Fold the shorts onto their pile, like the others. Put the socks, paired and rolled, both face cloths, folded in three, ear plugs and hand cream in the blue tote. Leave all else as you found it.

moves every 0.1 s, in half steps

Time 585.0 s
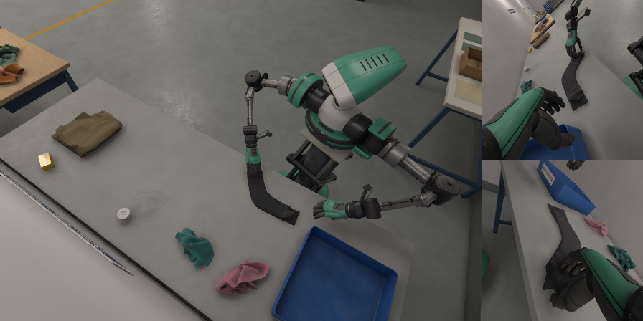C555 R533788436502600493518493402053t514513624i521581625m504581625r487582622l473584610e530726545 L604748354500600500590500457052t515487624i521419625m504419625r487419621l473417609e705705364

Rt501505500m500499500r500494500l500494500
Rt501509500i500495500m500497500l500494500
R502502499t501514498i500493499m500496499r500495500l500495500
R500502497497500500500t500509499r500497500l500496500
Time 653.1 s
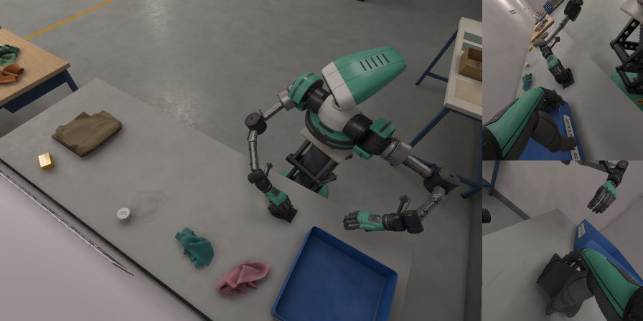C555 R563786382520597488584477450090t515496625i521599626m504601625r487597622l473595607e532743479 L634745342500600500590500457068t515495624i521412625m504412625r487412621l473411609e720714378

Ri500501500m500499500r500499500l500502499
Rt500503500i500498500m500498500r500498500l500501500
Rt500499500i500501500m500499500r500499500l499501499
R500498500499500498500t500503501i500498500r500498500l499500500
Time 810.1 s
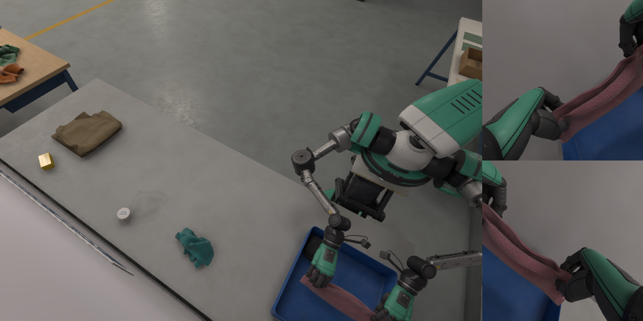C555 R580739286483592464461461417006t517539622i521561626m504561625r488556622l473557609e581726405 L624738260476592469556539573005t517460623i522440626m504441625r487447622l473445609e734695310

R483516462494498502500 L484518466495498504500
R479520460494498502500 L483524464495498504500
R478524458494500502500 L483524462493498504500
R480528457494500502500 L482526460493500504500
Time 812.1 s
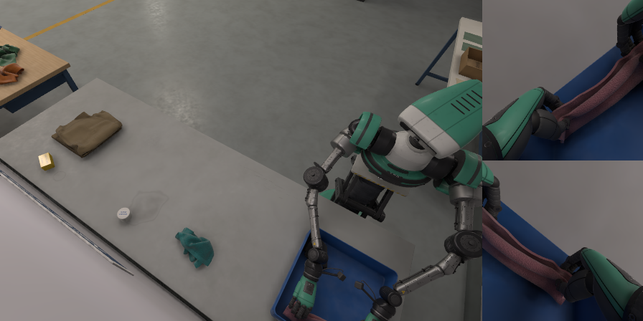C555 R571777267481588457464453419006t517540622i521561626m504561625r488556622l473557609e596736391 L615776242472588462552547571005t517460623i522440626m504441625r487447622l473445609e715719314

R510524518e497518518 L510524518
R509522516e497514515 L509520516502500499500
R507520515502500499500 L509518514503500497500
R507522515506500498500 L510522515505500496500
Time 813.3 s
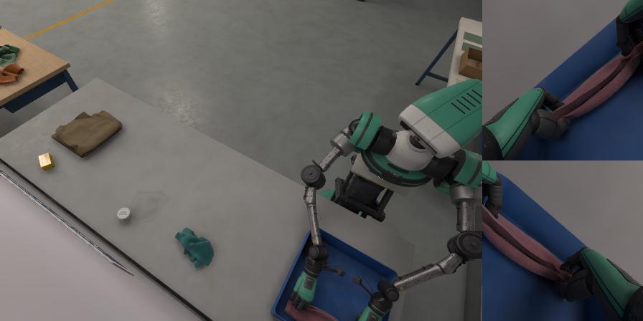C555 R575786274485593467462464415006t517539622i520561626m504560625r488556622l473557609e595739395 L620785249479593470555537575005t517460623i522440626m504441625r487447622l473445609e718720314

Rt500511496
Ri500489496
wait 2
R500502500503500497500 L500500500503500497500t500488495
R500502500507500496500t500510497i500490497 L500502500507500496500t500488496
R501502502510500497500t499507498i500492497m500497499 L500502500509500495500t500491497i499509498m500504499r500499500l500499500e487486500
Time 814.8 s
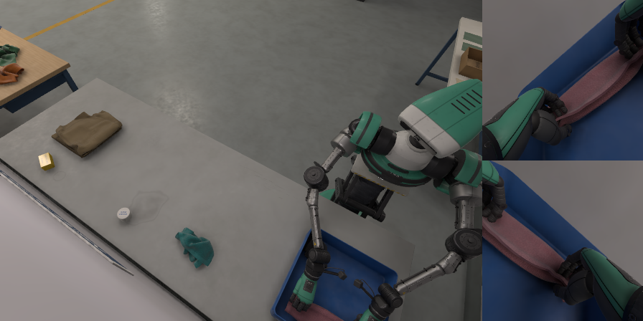C555 R576786276492598482459480411023t515527625i521566626m504566625r488567621l473567609e596735390 L620785251488598484558520579024t515472624i521433625m504433624r487434622l473432609e713717315

R502502506507498496500t500500499i500503500m500504500r500503500l500501500 L504502505506500495500t500503500i500495500m500494501r500497500l500497500
R502502506506500498500t500495500i500508499m500508500r500504500l500506500 L504502502505500496500t500508500i500492500m500490501r500493500l500493500
R501502504506500498500t500498500i500504500m500505500r500500501l500503500 L503502503505500496500m500493501l500497500
R504502505506500498500t500492501i500509500m500510500r500505500l500508500 L504500505t501510500i499492500m500490500r500491500l500494500
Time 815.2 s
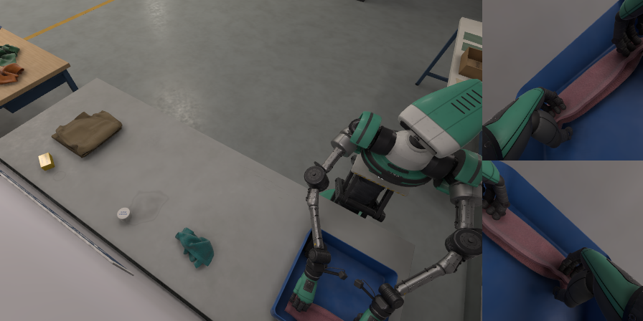C555 R576786277494599486459485410034t515524624i521573625m504573625r488572621l473573609e596734390 L621785252491599488558515580039t515478624i521424624m504424625r487427622l473425609e713716315

R504502505t500496500i500505500m500506500r500502500l500503500 L504500505503500497500r500496500
R502502506503500497500t500492500i500509500m500510500r500508500l500507500 L504502505503500497500t500509500i500493500m500492500r500496500l500494500
R502502506i500507500m500508500r500507500l500505500 L504502505
R501496504r500506500 L504496505i500498501
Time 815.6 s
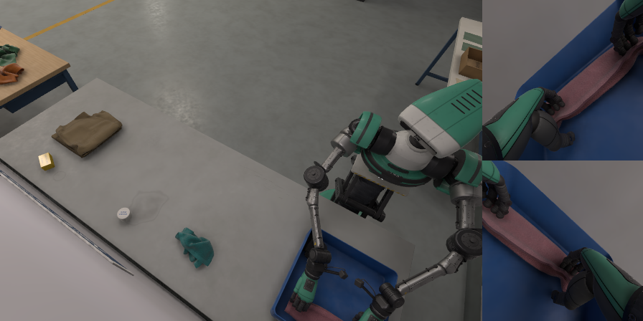C555 R577786279495599488459487410051t515516624i521582625m504583624r487580622l473580609e596734391 L622785253493599490559513580056t515487624i521416624m504416625r487421622l473419609e714716314

R501490504r500503500 L503490503i500501501m500499501
R504478505i501500500m500501501 L501478504t500499501i500503501m500501501
R504468505i500498500m500498501r500498500 L502468506t500497500i500504500m500504500
R502460506i500495500m500495500r500497500e485482507 L504460507t500496500i500504500m500505500e512472493
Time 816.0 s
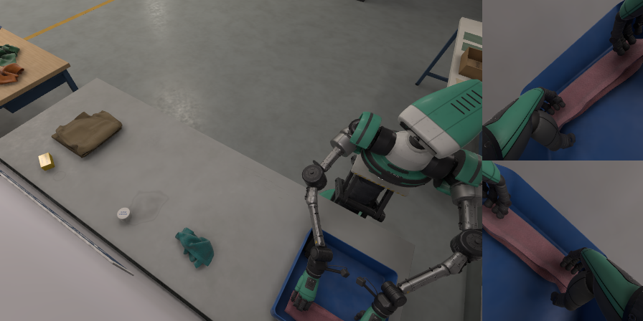C555 R578782279495599488459487410054t515515624i521584625m504585625r487582622l473581609e594734392 L623781254493599490559513580056t515488625i521418626m504416626r487420622l473419609e716713313

R504458507i500498500m500499500r500499500 L505456506t500499500i500501500m500501500
R506454510m500499500r500498500 L508454509t500499500i500501500m501500500
R506448513501498502500t501505499i500498500m500499500r500499500 L509452514500502500500t500494500i500503500m500501500
R507440515500496500500t501500500i500499500m500499500 L511442517t500499500i500501500m500501500
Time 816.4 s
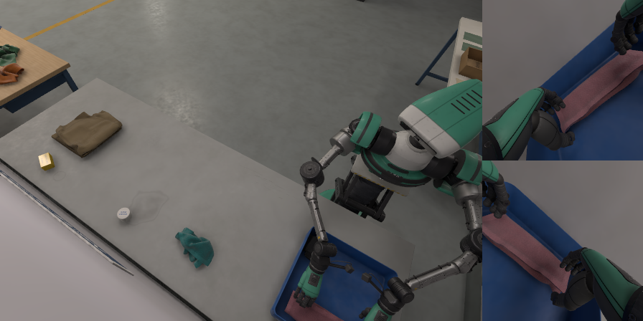C555 R579773281495599489459487410051t515516624i521581625m504582625r488580622l473581609e590730394 L624771256493599489559513580051t515485624i521421625m504419625r487420622l473419609e720707311

R508432519500496500500t500501500i500499500r500499500 L515436521500504500500t500494500i500503500m500503500r500501500l500501500
R508428522500496500500t500505500i500497500m500498500 L518430524500506500500t500501500i501500500e537458495
R508426522500494500500t500499500i500498500m500496500l500499500 L519428526501506502500m500502500
R508430519500494500500t500502500i500498500m500499500 L519432526501504502500
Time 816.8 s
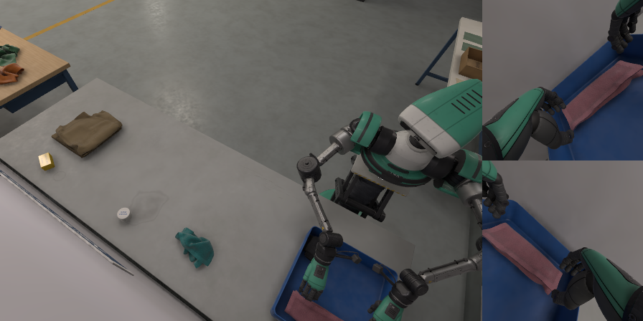C555 R580757285495599488462487408045t515519624i521578625m504580625r488579622l473581609e586726398 L628757261491599489562514578047t515483624i521422626m504421625r487421622l473419609e729699310

R507436518500494500500t500497500m500498500 L519440523500504500500m500501500
R506448516 L515450518500504500500i499501500
R503460513500496500500 L512462514500504500500
R504478507 L505478509
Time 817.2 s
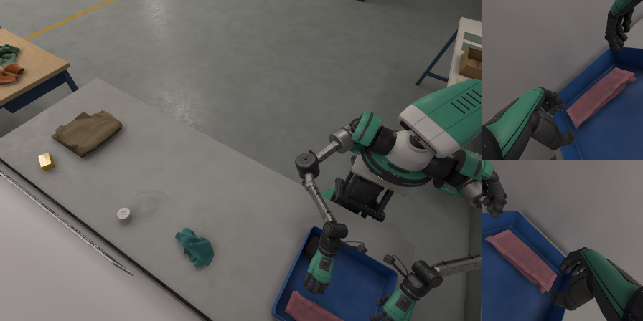C555 R581746289495599487465486407046t515516624i521578625m504578625r488579622l473580609e584723399 L631746265491599489564514576047t515484624i521422626m504422625r487421622l473419609e735695310

R501492502 L503492503
hold
R500500500 L500500500
hold
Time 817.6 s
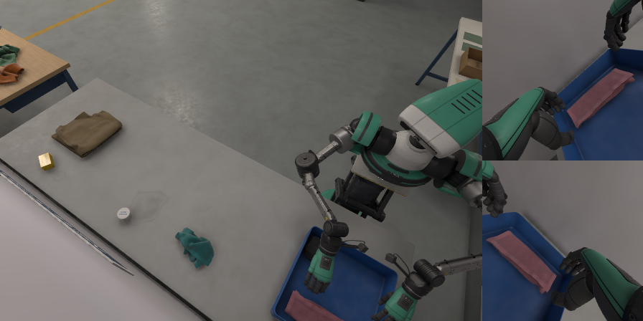C555 R581745289495599487466486407046t515516624i521578625m504578625r488579622l473580609e584722399 L631745265491599489564514576047t515484624i521423626m504422625r487421622l473419609e735694310

B500497500
B500492500
B500484500
B500477500
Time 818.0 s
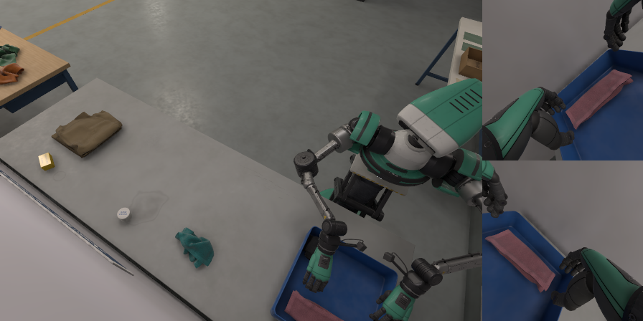C555 R579745290495599488466487407046t515516624i521578625m504578625r488579622l473580609e581722401 L629745267490599490564514576047t515484624i521423626m504422625r487421622l473419609e732694312

B500470500
B501464500
B501458500
B500452500
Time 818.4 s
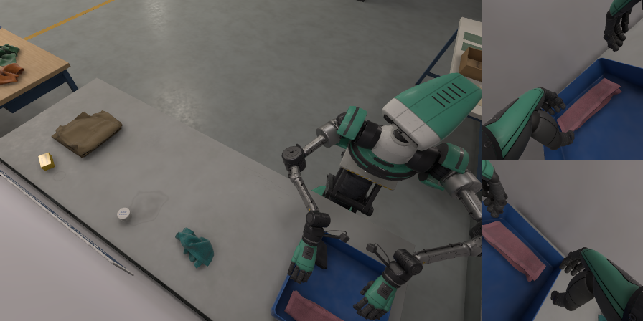C555 R566745298495599487466486407046t515516624i521578625m504578625r488579622l473580609e568722409 L615745275491599489564514576047t515484624i521423626m504422625r487421622l473419609e719694319

B500447500
B501443500
R497498503 B501440500
B501437500
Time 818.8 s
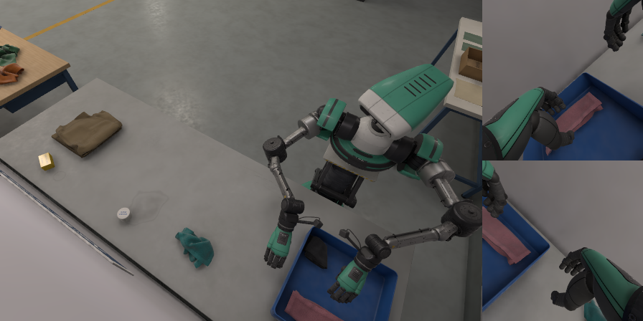C555 R544745310495599487466486407046t515516624i521578625m504578625r488579622l473580609e547722421 L594745287491599489564514576047t515484624i521423626m504422625r487421622l473419609e698694331

B501435500
B500434500
B500434500
B501434500
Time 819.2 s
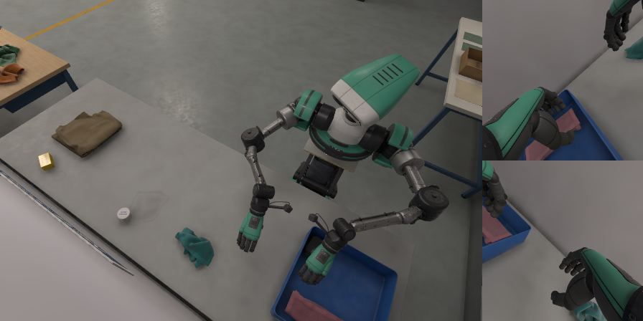C555 R519745324495599487466486407046t515516624i521578625m504578625r488579622l473580609e522722435 L569745301491599489564514576047t515484624i521423626m504422625r487421622l473419609e673694345

B501436500
B501438500
B501441500
B500445500
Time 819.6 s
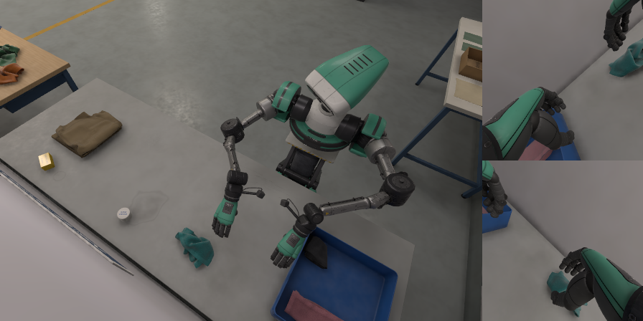C555 R496745338495599487466486407046t515516624i521578625m504578625r488579622l473580609e499722448 L546745314491599489564514576047t515484624i521423626m504422625r487421622l473419609e650694359

B500450500
B500455500
B501461500
B501467500
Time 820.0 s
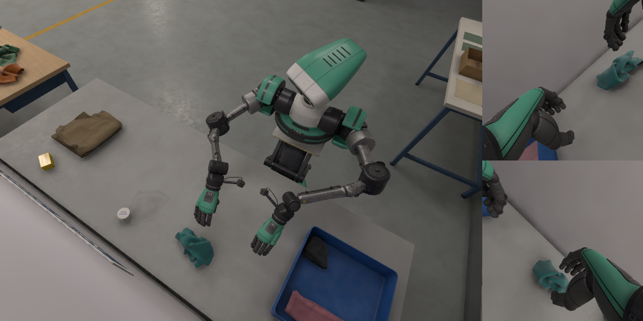C555 R479745348496599487466486407046t515516624i521578625m504578625r488579622l473580609e482722458 L529745324491599489564514576047t515484624i521423626m504422625r487421622l473419609e633694369

B500474500
B500481500
B500488500
hold
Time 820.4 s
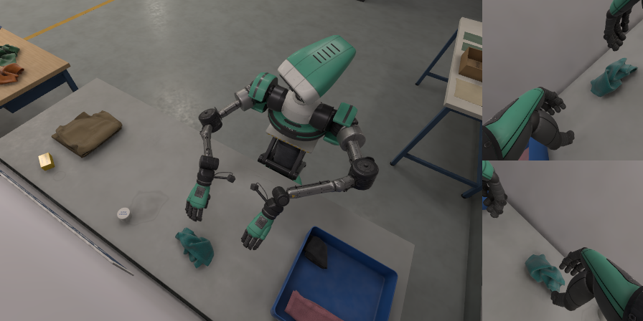C555 R471745352496599487466486407046t515516624i521578625m504578625r488579622l473580609e474722462 L521745329491599489564514576047t515484624i521423626m504422625r487421622l473419609e625694373

hold
hold
hold
hold
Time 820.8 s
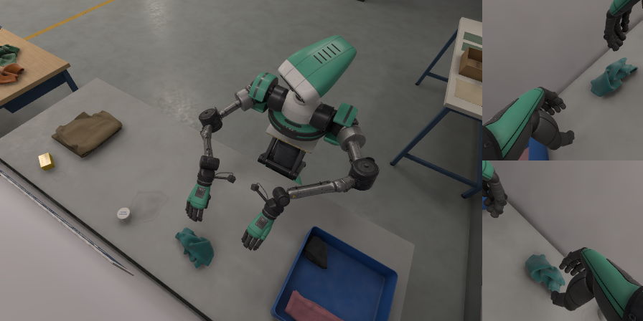C555 R472745352495599487466487407046t515516624i521578625m504578625r488579622l473580609e474722462 L522745328491599489564514576047t515484624i521423626m504422625r487421622l473419609e625694373

hold
hold
hold
hold
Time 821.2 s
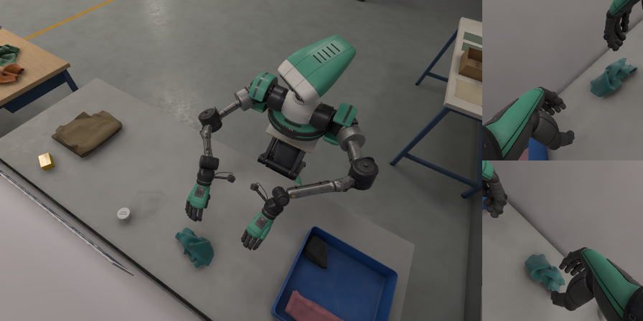C555 R471745352495599487466486407046t515516624i521578625m504578625r488579622l473580609e474722462 L521745329491599489564514576047t515484624i521423626m504422625r487421622l473419609e625694373

R500512500e503524495 L500512500e502538493
R500530500e507556489 L500530500e504584486
R499550498502500499500e507578486 L500550497502500499500e501614483
R497556497e507584486 L499556496e498618486
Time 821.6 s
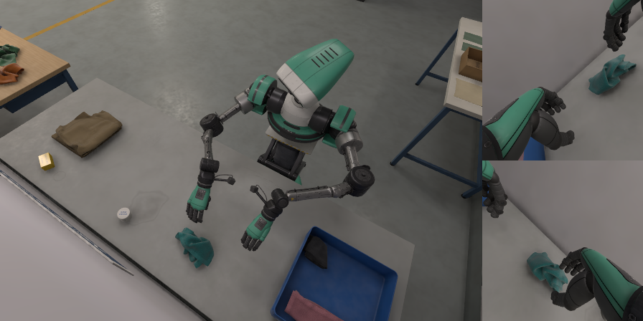C555 R471751352496599488466487407046t515516624i521578625m504578625r488579622l473580609e475732461 L521751329491599490564514576047t515484624i521423626m504422625r487421622l473419609e625709371

R499556498e505580488 L500556497e498608488
R500544500e502568487 L500542500e497590490
R501534502e500562487 L501534502e495582491
R501536502e500564487 L501536502e492584491
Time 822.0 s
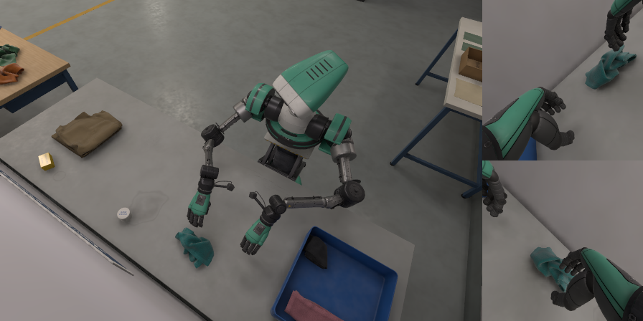C555 R471762352496599488466487407046t515516624i521578625m504578625r488579622l473580609e476748459 L521762328491599490564513576047t515484624i521423626m504422625r487421622l473419609e625730368

R501538502e501566486 L500538500e491588492
R501530502e501564483 L500530500e486588493
Re502554480 Le483580496
R501496502498500501500 L503498503497498500500e484552500
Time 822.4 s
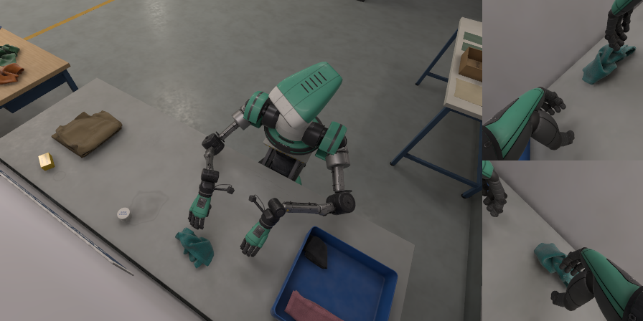C555 R471768352496599488465487407046t515516624i521578625m504578625r488579622l473580609e476762455 L521768328491599490564513576047t515484624i521423626m504422625r487421622l473419609e622749367

hold
hold
hold
R500504500
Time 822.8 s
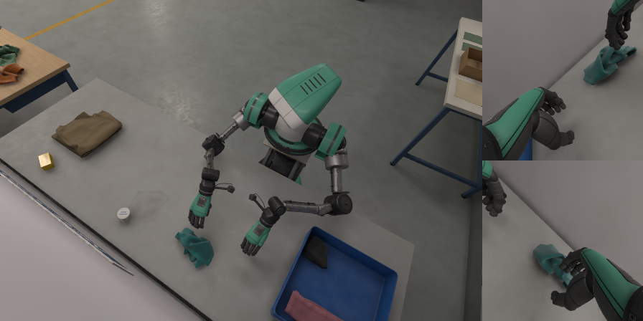C555 R471767352495599487465486407046t515516624i521578625m504578625r488579622l473580609e476762455 L522767329491599489563514576047t515484624i521423626m504422625r487421622l473419609e621751367

R496504501500498500500m500499500r500499500l500499500 L500502500501502502500
R488502507497494500500 L510496505501504502500
R481500511494490500500t500501500r500498500 L521492509498506501500
R473502515493486501500t500506500i500497500m500499500r500499500 L525490511498506501500
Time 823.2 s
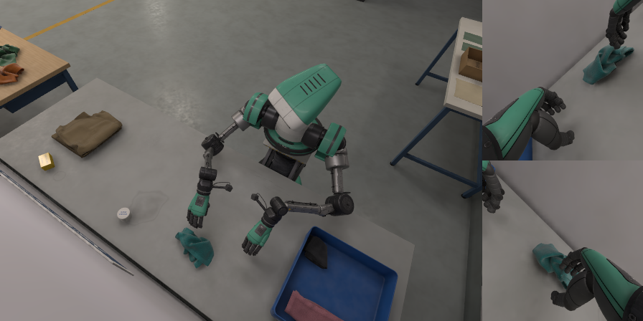C555 R469767353496599485469484406046t515516624i521578625m504577625r488578622l473580609e475763457 L523766329490599489565515574047t515484624i521423626m504422625r487421622l473419609e624751367

R469504516493484501500t500501500i500500501r500499500l500499500 L529488512498508501500
R466506516492482499500t500505500i500497500m500498500r500499500 L532486513498510501500
R463506515489480499500t500499500i500499500m500499500l500498500 L534486513498510501500
R460508515489478499500r500499500l500499500 L537484516498510501500
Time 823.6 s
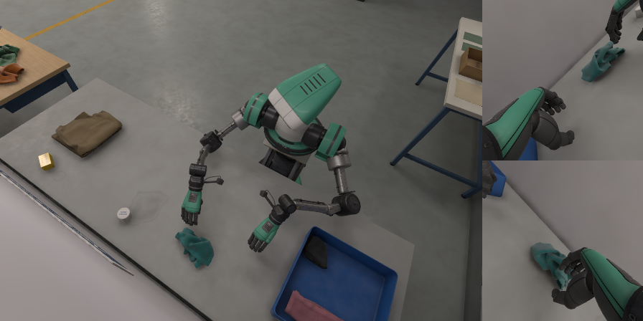C555 R462769356498598478482478404040t515520624i521575625m504575625r488577622l473578609e472765464 L530764332488599488570517570047t515484624i521423626m504422625r487421622l473419609e632751368

R460508515490478501500m500499500r500499500l500499500 L538482517497512503500
R463508512490478501500r500499500 L538482517498512504500
R464508510489478499500t500501500i500499500m500499500r500498500l500499500 L537484516500510503500
R467510507489480499500t500506500i500497500m500499500r500499500 L536484514498510501500
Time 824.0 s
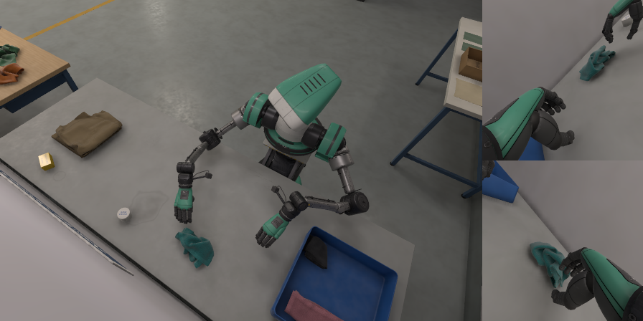C555 R454770358503596471498471404041t515519624i521575625m504574625r488575622l473578609e470766468 L538760335484598488575520563047t515484624i521423626m504422625r487421622l473419609e642751369

R470512505489480499500t500501500i500499500 L536484514498510501500
R472516500489480499500 L537482516500510503500
R472520495487478500500r500499500l500499500 L538480517500512503500
R471524490488478502500 L540480519497512503500
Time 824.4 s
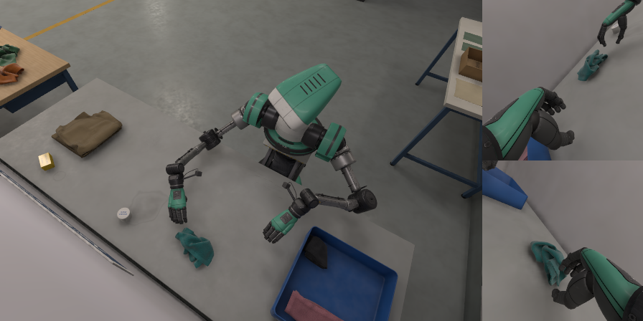C555 R447774358508593464513463408039t515520624i521574625m504574625r488575622l473577609e470766468 L546756339481597488579523557047t515484624i521423626m504422625r487421622l473419609e651749372

R468528487490478501500 L538480517497512503500
R469530485490478501500i500499500 L537480516498510501500
R474526485490482501500 L533482514500510503500
R480522488493486501500 L526486512500508503500
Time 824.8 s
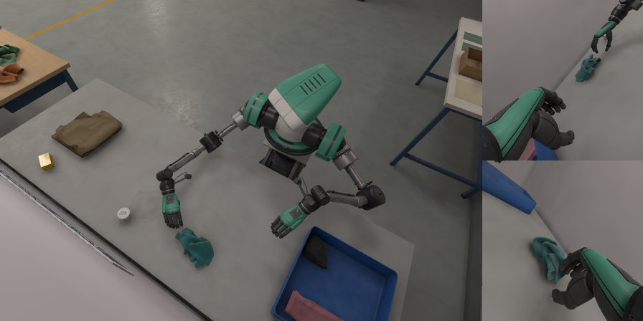C555 R441780355514590460527457414039t515520624i521573625m504574625r488574622l473576609e472763461 L554752342478597487583525550047t515484624i521423626m504422625r487421622l473419609e660747376

R486514493493492501500 L518490509500504500500
R495506497496496501500
R499502498
L500500500
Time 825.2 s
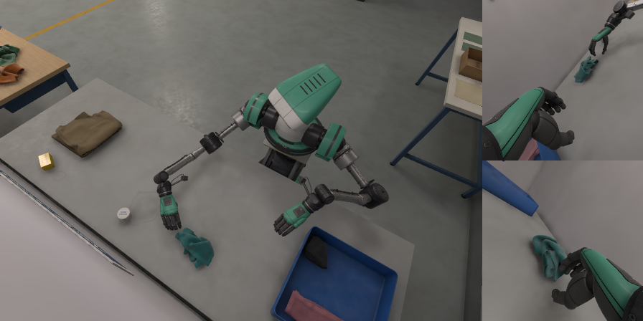C555 R440782354516589457531455416038t515520624i521573625m504574625r488574622l473576609e473760458 L556750343478597488584526548047t515484624i521423626m504422625r487421622l473419609e663746377

hold
R502500499503502500500t500501500i500499500r500499500l500499500
R504502492503506500500t501506500i500497500m500499500
R507502486503510500500t500501500i500499500m500500501l500499500
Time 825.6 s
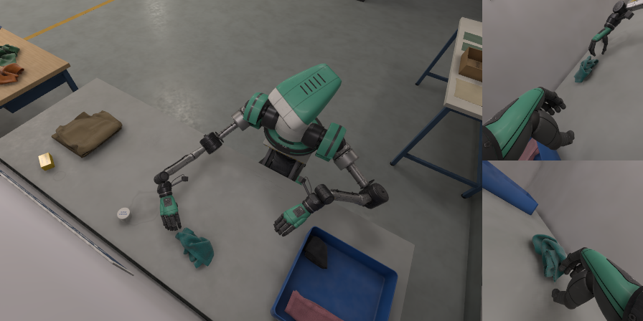C555 R440783353515590458529456415036t515521624i521572625m504573625r488573622l473576609e473761458 L556750343478597488584525548047t515484624i521423626m504422625r487421622l473419609e663746377

R507506484506514500500t500505500i500498500m500498500
R506508482507516502500t500499500i500501500r500499500l500499500
R507508481507518502500
R507508484507520502500i500501500m500499500r500499500l500498500
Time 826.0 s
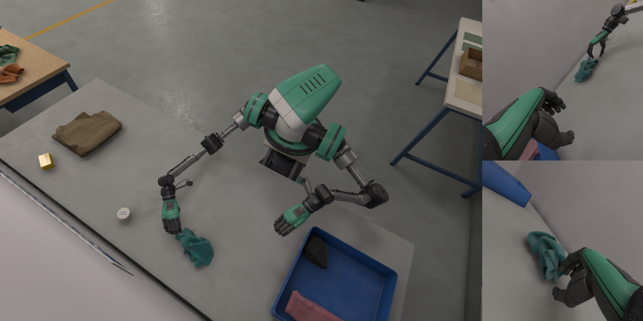C555 R441784349509592461520460411034t515523624i521572625m504572625r488572622l473575609e474763458 L556750343478597488584525548047t515484624i521423626m504422625r487421622l473419609e663746377

R505508488507520502500l500499500
R504508492510516502500i500499500
R500508494515508503500
R499508496521502503500t500501500r500497500l500497500
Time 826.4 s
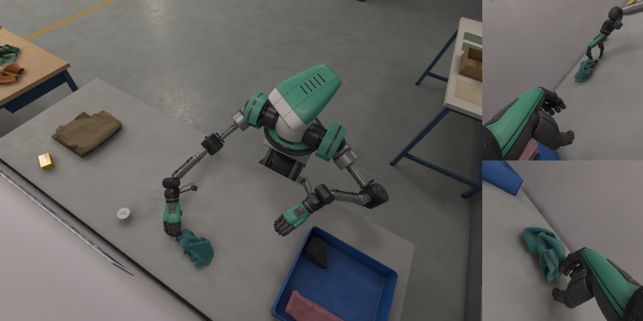C555 R442786348504594467510467406034t515522624i521571625m504571625r488572622l473574609e474763457 L556750343478597488584525548047t515484624i521423626m504422625r487421622l473419609e663746377

R497512497524500503500r500499500l500499500
R496512498524500503500
R496510498524500503500r500501500l500501500
R497508500523500502500m500499500
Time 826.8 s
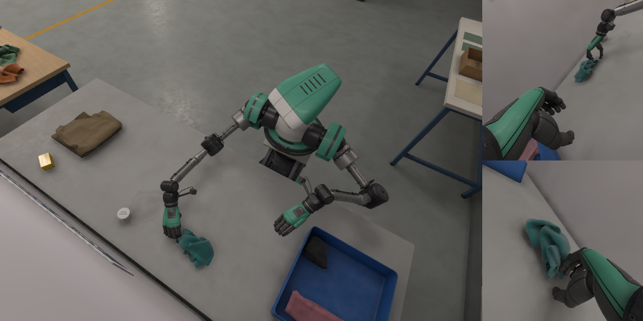C555 R441789348502599485510485402032t516524624i521571625m504571625r488571622l473573609e475755450 L556750343478597488584525548047t515484624i521423626m504422625r487421622l473419609e663746377

R497510500517500501500i500499500
R496508501513500502500
hold
Rt499497501
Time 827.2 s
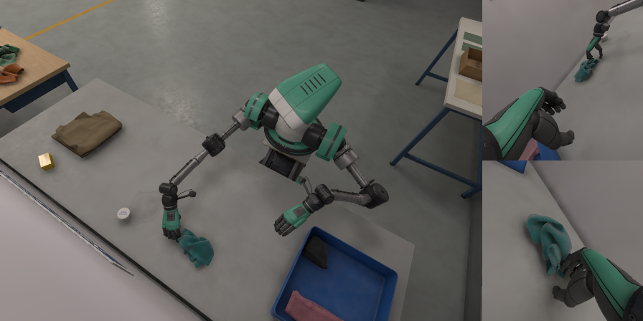C555 R440790348501600494511494401030t516525624i521570625m504570625r488571622l473573609e477749445 L556751343478597488584525548047t515484624i521423626m504422625r487421622l473419609e663746377

R498506501t498496501
hold
Rt499499500r500496500l500496500
R499506498497500500500t500505499i500497499m500498499r500494500l500494500
Rt500510498i500494499m500497499
R499506496496500498500t501515496i500492498m500496499
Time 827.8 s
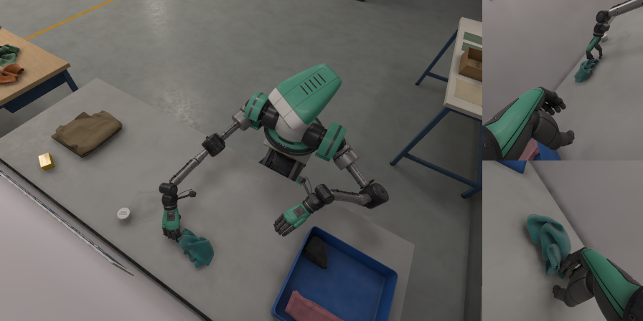C555 R440790348501600494510494401024t516529623i521568625m504568624r488566622l473568609e477749446 L556750343478597488584525548047t515484624i521423626m504422625r487421622l473419609e663746377

R500506494494500500500t500509498i500495499r500498500l500499500
R500504494493500501500t500508498i500495499m500497500r500498500l500498500
R500502497494500500500t500502500i500498500r500497500l500497500
R500502497493500498500t499493503i500502502m500500502r500499500l500498500
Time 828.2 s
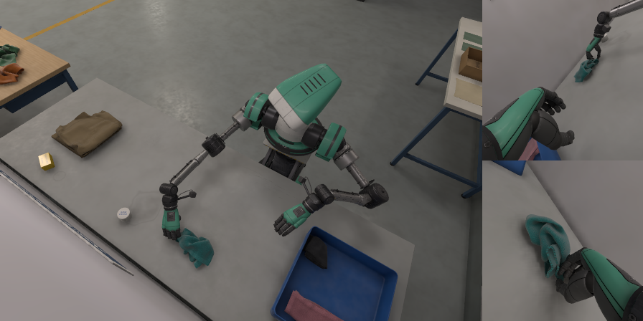C555 R440790347501599489510489401007t516540621i521561623m504564624r488563622l473565609e477751446 L556750343478597488584525548047t515484624i521423626m504422625r487421622l473419609e663746377

R500502497492500499500t499493504i500501502m500498502r500498500l500498500
R500502497492500499500i500500501m500497501
R499504498493500498500t499497502i500496500m500495500r500497500l500497500
R499506498492500499500t500501500i500498500m500499500r500495500l500495500
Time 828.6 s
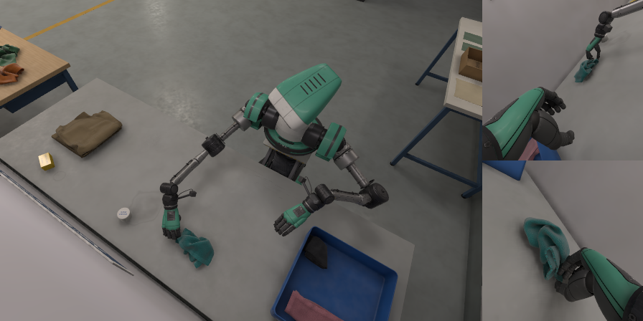C555 R440789346502599484510484402010t516536624i521561625m504561625r488561622l473563609e477753448 L556750344478597488584526548047t515484624i521423626m504422625r487421622l473419609e663746377

R499508498492500499500t500507498i500496499m500498499r500495500l500495500
R500508497493500498500t501513496i500493498m500497499r500496500l500496500
R499506496494500500500t500509497i500495498m500497499
R500502497494500500500t501509496i499494498m500497499
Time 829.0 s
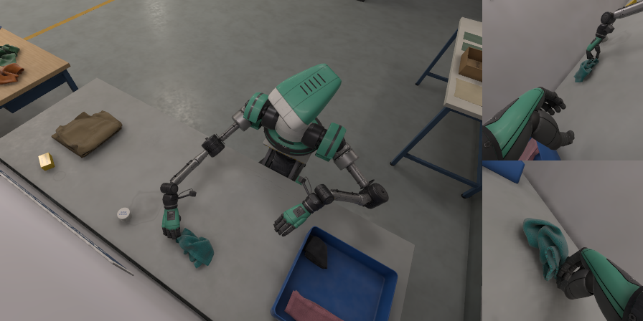C555 R440790345502598479510479403000t516545621i521556624m504557624r488556622l473558609e476756449 L556751343478597488584525548047t515484624i521423626m504422625r487421622l473419609e663746377

Rm500498499r500499500l500499500
hold
Rt501504499
hold
Rm500499500r500499500
Rt501505498i500494498l500499500
hold
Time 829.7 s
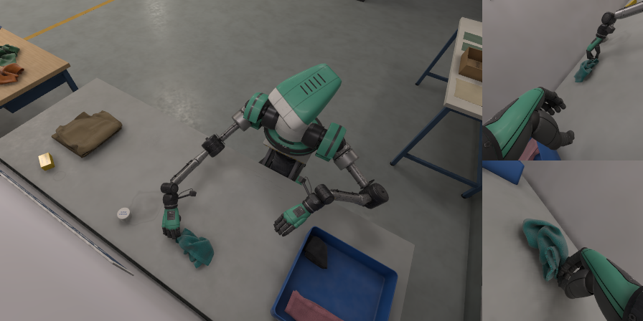C555 R440790345503597477510477403000t515548621i521556624m504555624r488553622l473556609e476756450 L556750343478597488584525548047t515484624i521423626m504422625r487421622l473419609e663746377

Rm500499500
hold
Rt502505498
hold
hold
Rm500499500
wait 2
Rt501506498r500499500
hold
R500500500t502508497i500493498m500498499
R500494500497500500500i500492497l500499500
R500490503496500501500t502508496
R500484503494500500500m500498499
R500478506494500500500
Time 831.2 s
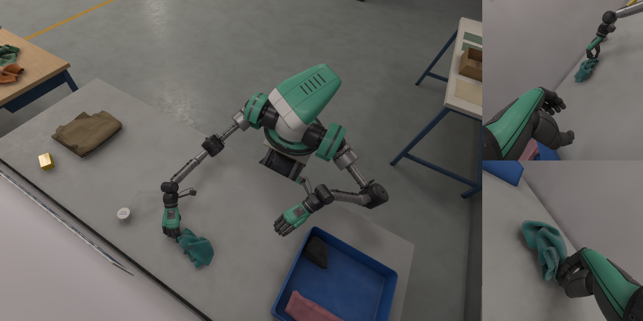C555 R440789345503597475510475404000t515549620i522556624m504555624r488553622l473555609e476757451 L556751343478597488584525548047t515484624i521423626m504422625r487421622l473419609e663746377

R501470507494504500500
R503468510497508500500t500489504i499503501m500503501r500499500l500499500
R505466512497510500500t500493504i499498501m500498501r500495500l500495500
R506466513497510500500m500498502r500495500
